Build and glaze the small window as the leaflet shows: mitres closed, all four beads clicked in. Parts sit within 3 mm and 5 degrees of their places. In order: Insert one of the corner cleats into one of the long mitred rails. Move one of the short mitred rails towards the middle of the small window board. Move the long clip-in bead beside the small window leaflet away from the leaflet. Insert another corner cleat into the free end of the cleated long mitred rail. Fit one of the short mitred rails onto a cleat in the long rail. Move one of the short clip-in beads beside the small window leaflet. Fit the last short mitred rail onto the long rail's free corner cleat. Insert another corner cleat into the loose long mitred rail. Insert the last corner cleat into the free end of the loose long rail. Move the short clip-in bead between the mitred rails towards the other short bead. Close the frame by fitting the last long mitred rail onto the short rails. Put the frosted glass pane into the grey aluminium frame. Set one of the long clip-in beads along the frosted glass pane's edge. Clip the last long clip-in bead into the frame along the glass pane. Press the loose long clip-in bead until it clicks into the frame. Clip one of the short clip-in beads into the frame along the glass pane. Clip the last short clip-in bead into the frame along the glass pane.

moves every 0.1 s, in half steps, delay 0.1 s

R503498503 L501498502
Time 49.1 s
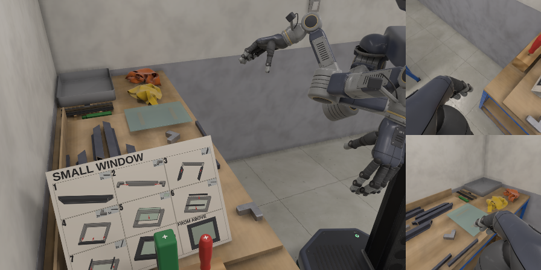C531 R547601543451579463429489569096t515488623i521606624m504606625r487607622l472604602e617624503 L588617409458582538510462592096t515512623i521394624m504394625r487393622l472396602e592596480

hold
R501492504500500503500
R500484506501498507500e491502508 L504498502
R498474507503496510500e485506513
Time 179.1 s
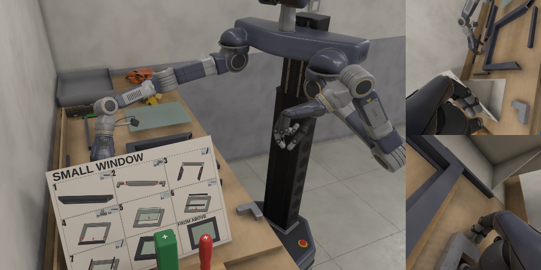C531 R415679480482598495522499402041t515518624i524574625m506575625r490540566l479539560e461626570 L557623442474590466593515466004t515463625i524443625m506443625r490459566l479461559e641639455

hold
R503498503
Rt500504500i500496500m500496500
Rt500505500m500495500
Ri500496500m500495500
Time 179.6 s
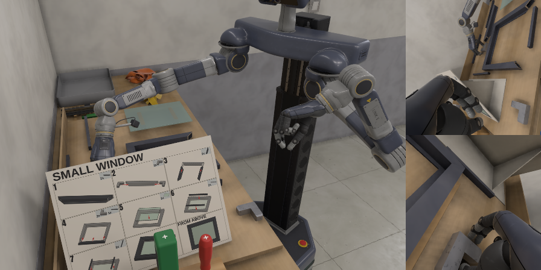C531 R415679480481598495522499402038t515520624i524573625m506573625r490540566l479539560e461627569 L557623442474590466593515466004t515463625i524443625m506443625r490459566l479461559e641639455

Rt500504500i500496500m500495500
Rt500504500i500496500m500495500
Ri500496500m500495500
Rt500504500i500496500m500495500
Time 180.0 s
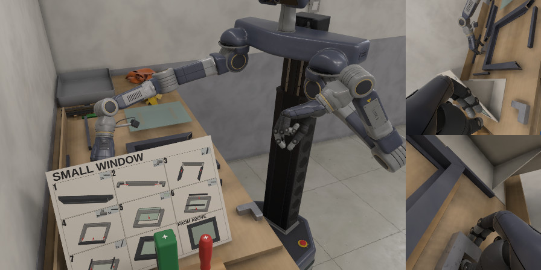C531 R415679480481598495522499402027t515525624i524568625m506567625r490540566l479539560e461627569 L557623442474590466593515466004t515463625i524443625m506443625r490459566l479461559e641639455

Rt500504500i500496500m500495500
Rt500504500i500496500m500495500
Rt500499500i500495500m500500499
Rt500502500i500499500m500498499
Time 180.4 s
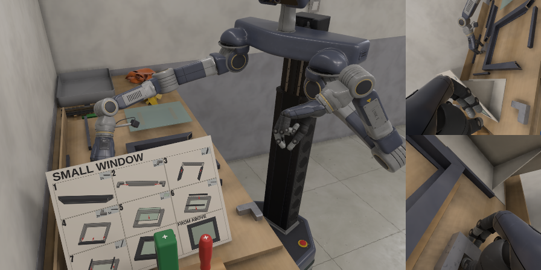C531 R415679480481598495522499402021t515527625i524564625m506563626r490540566l479539560e461626569 L557623442473590466593515466004t515463625i524443625m506443625r490459566l479461559e641639455

Rt501512497i499496499m500494498r500500499l500500499
Rt502523493i498492497m500490496r500500497l501500497
Rt503528489i498488495m499487494
R501496502t502527490m499487494r500500497 L497500505
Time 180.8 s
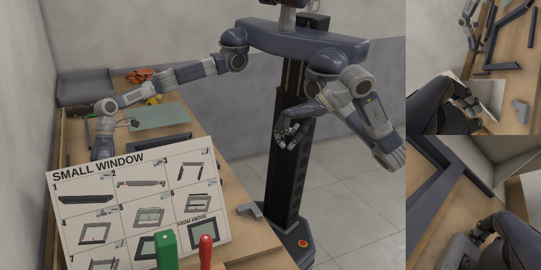C531 R415679480481598495522499402018t515529624i523562625m506562625r490540564l479539558e461626569 L557623442474590466593515466004t515463625i524443625m506443625r490459566l479461559e641639455

R501474502i499487495m499486494r500500497l501500498 L473500515501498502500
R501448504500502500500l500500498 L445502528505496503500
R497436521500514500500i498487496r500500497l500500498 L421504540508496504500
R493438542500530500500r500500497l500500498e482470557 L405506548509494505500e442480462
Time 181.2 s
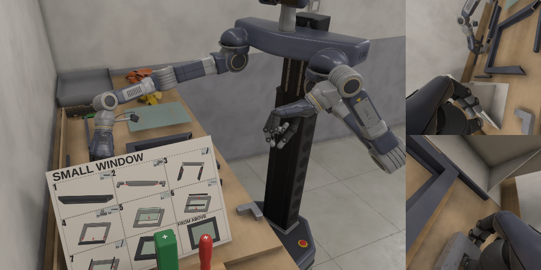C531 R415672480481598496520499402017t515529624i524562625m506562625r490540561l479539555e461624570 L549624446473591469593517469004t515463625i524443625m506443625r490459566l479461559e638638453

R486452567500548500500e483470582 L397506552509492505500e434476461
R483470585500564497500r500501497l500501498e489472593 L397506552509494505500e422478463
R481478592500570497500 L397506552508494506500e413480468
R479476590499572498500 L396508550509492508500e410482476
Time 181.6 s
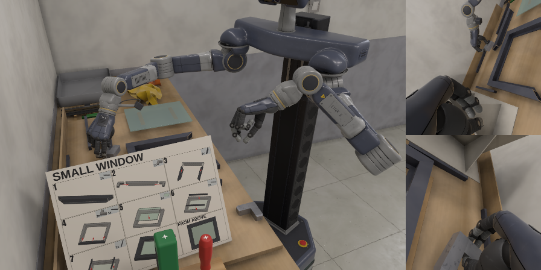C531 R411663496482598504480500402017t515529624i523562625m506562625r490540558l479540553e457618588 L526626456472592474594522474004t515463625i524443625m506443625r490459566l479461559e623633444

R481478589499572498500r499501499l500501499 L398512549511494507500
R482482591500572497500 L401514549509494508500
R479486590500572497500 L399518548509494508500
R479488590500572497500r500502499l500501499 L399520548509494508500e410500508
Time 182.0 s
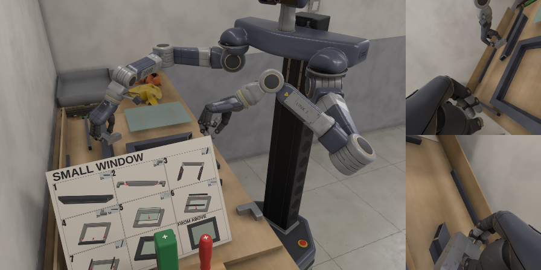C531 R406659516487598512432500427017t515529624i523562625m506562625r490541557l478541552e458610603 L502629467468593479594528481004t515463625i524443625m506443625r490459566l479461559e603630440

R479492590500572497500 L399522548509494508500
R479494590500572500500e504484515 L399524548509494508500
R481498592500572500500e503484510 L401526547508494506500
R481500592500572497500e501486502 L401528547506494508500
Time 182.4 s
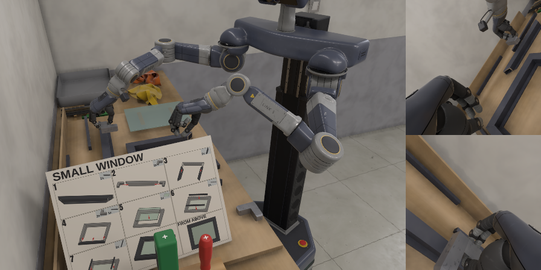C531 R401658537495599516404500473017t515529624i523562625m506562625r490543556l478542551e459606609 L479634478465592485593533487004t515463625i524443625m506443625r490459566l479461559e582630442

R479502593500572497500 L401528547508494509500
R481504592499572498500 L402530545509494508500
R481508592499572498500 L402532545509494508500e432510549
R481512592500570497500 L405536546508494509500e436510554
